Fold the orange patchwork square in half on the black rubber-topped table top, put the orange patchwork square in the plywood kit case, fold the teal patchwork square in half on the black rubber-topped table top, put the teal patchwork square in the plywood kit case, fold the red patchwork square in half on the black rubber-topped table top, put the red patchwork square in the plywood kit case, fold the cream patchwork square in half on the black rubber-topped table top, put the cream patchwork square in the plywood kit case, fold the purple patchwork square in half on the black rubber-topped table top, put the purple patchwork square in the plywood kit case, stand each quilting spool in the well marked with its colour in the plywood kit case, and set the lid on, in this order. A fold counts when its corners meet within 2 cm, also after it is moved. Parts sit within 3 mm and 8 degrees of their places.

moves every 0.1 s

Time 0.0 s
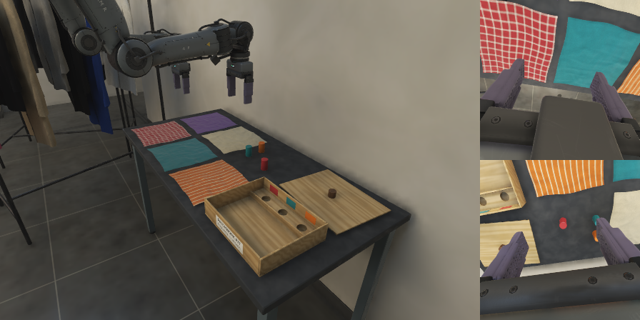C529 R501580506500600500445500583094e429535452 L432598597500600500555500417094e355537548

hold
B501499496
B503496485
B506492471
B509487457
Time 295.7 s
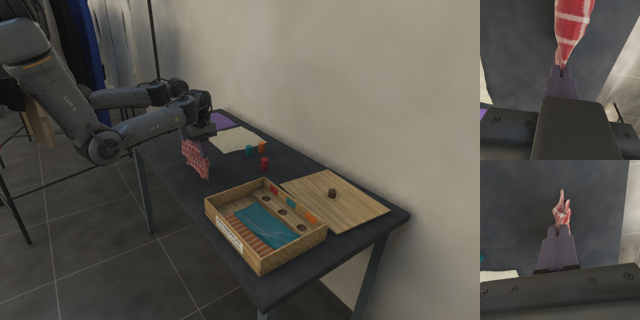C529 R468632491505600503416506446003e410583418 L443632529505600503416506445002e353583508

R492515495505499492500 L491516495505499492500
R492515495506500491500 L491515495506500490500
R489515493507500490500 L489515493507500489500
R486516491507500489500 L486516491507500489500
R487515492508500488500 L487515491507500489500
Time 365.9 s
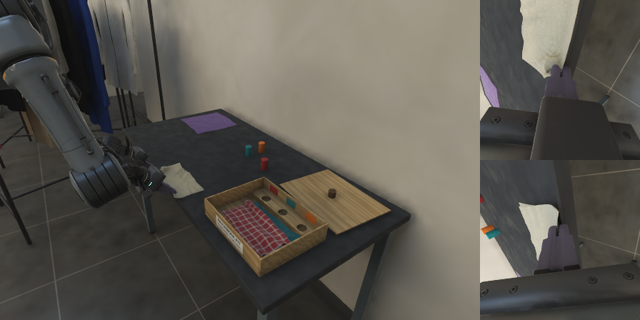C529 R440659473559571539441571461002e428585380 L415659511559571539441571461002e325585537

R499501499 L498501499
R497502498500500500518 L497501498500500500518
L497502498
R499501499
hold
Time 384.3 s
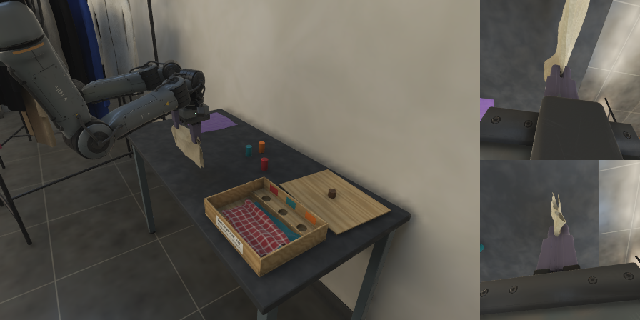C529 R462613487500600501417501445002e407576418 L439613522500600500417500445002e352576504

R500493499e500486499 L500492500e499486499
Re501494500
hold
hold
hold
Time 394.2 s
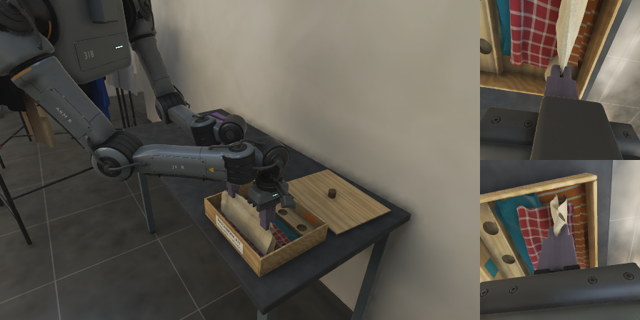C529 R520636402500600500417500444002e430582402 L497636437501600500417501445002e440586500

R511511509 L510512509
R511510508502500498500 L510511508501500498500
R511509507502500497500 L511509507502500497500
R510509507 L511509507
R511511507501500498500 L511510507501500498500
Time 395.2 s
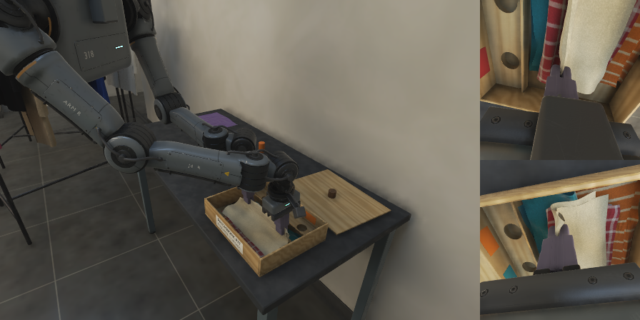C529 R532648410510599506417511445002e439576401 L510648446510599506417511445002e440586499

R511508508501500498500 L511509507501500498500
R511508507501501498500 L511508507501500498500
R509506505501500498500 L508506506501500499500
R506504504 L506504504501500499500
R505504503501500499500 L505504503501500499500
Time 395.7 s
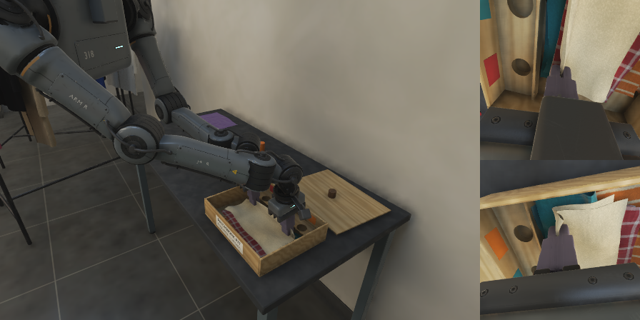C529 R537651414512599508418514445002e445571401 L514651449512599508417515446002e441586498

R505504503 L505504503501500499500
R503502502
L501501501
hold
hold
hold
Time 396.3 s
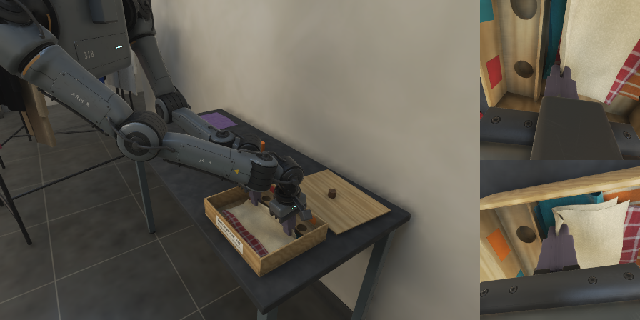C529 R538652414513599508418515445002e446569402 L515652449513599509417515446002e441585498

R502500501501500499510 L502500501500500499510
R504500503501500499518 L504499503501500499518
R505499504501500499500 L505499504501500499500
R506499504501500498526 L506499503501500498526
R505499503501500497500 L505499503501500497500
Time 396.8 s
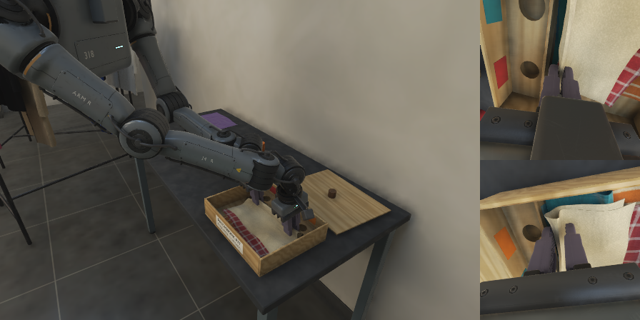C529 R540652416515598510418518445025e448568402 L517652451515598510418518446015e442585499

R503499503502500497500 L504499503502500497500
R503496502 L503496502
R503493501501500499500 L502492501501500499500
R503491501 L502491501
R501491501500500499500 L501492502
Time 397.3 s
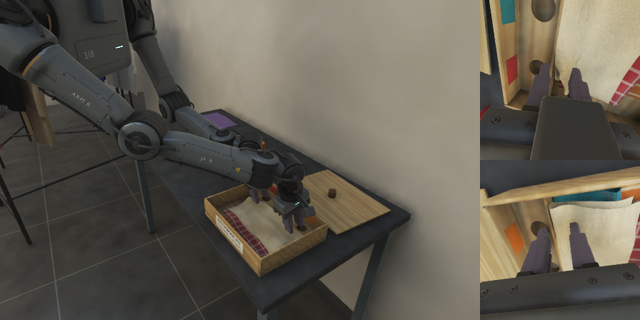C529 R542649417518598512419522446028e447569402 L519649452518598512419522446028e444585501

R498489500500500500500 L498489500
R495487499499500502503 L495487499499500502500
R494486498498500503500 L494486498498500503500
R493486498498500503505 L494486499498500503505
R490490497498500503500 L490489498498500503500
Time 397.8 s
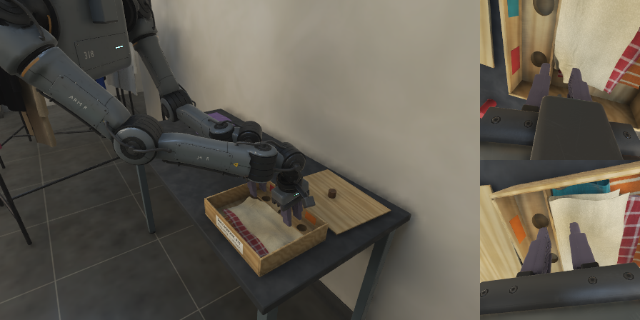C529 R540642416515598510418518445028e444572403 L517642451515598510418518446028e445586504

R488493495498500504509 L486493497498500503509
R485494493498500504500 L482494496498500504500
R483493492497500504504 L480493496497500505511
R482492491497500505500 L479492496497500505500
R482492491497500505503 L479492496497500504503
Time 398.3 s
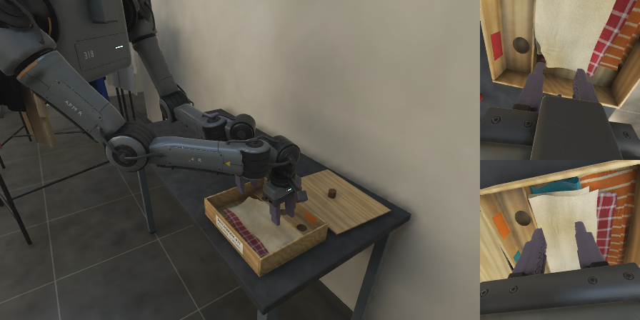C529 R531638412508600505417509445041e438577403 L507638449508600505417509445041e442587507

R485492492497500504500 L482493496498500504500
R487494494498500503500 L485494497498500504500
R493497497499500502500 L492496498e501500501
hold
hold
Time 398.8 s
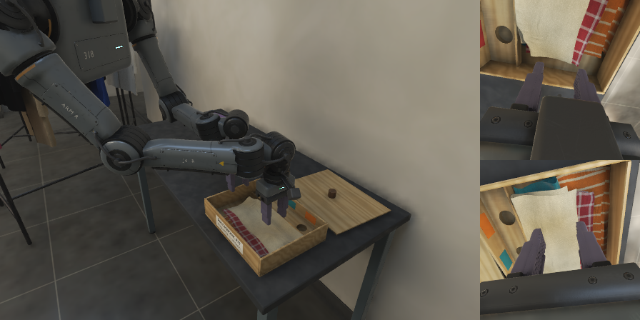C529 R526635410503600502417504445044e435579403 L500635448503600502417503445044e441588508

hold
R501506500500500500491 L505506501501500499490
R502513500500500500478 L510513502501500498478
R503517499 L513517502501500498500
R504519499501500499469 L514519502501500498469
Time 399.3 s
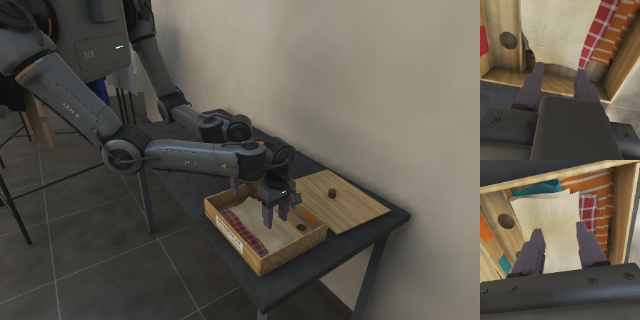C529 R527640410503600502417504445044e437578402 L504640449505600503417506445044e440588506

R504518499 L513518502501500498500
R503514500 L510515502501500498500
R502508501500500499500 L506508501
hold
hold
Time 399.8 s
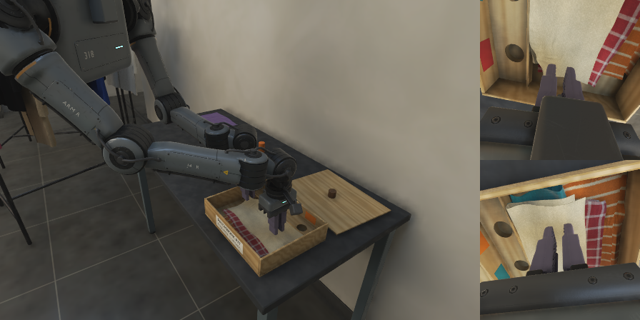C529 R528646410505600503417505445013e438577400 L509646449507600505417508445013e439587501

hold
R502505497 L498506503
R503511495 L496512506
R503513495 L495514507
R503512496 L497513506
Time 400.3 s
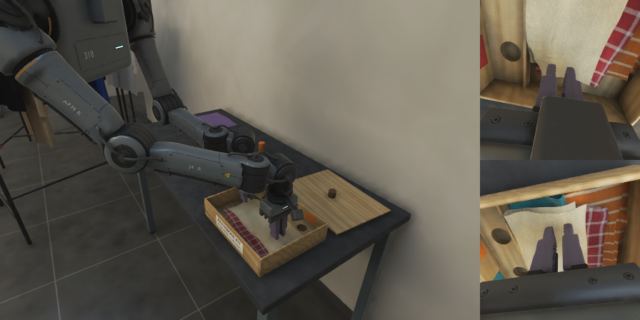C529 R529650408504600503417505445013e440575399 L507650451507600504417508445013e437588502

R502510497 L498511504
R501507498 L499508501
R500507500 L500507500
R500506501 L500506500
R501504501 L501503501
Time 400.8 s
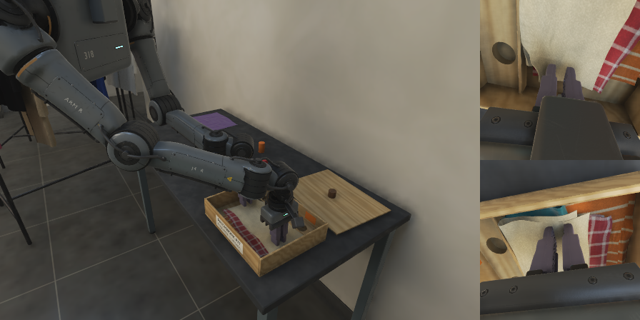C529 R530655407504600503417505445013e442573398 L507655452507600505417508445013e434589501

R502501501 L502501501
R503500501 L503500500
R504500501 L503500500
R504500501 L502500501
R503500501 L503500501
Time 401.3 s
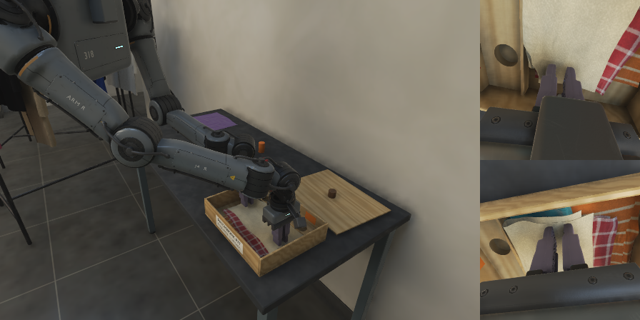C529 R531655408505600503417505445013e444571399 L508655453507600504417508445013e435588500

R502500501 L502500501
R502499500 L502499500
R502495500 L501495501
R501491500 L500490500
R500489500 L500488500
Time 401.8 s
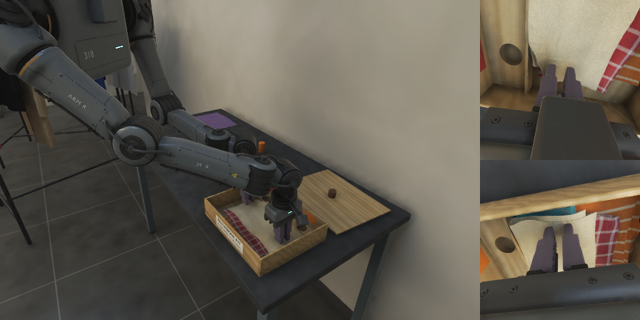C529 R532653408505600503417505445013e445571399 L509653453507600504417509445013e436588501

R499489500 L499489500
R498487501e492507504 L494487499500500501500
R497485503 L489484497499500502500
R496485504 L486484497499500502500
R496486504 L487486497499500502500
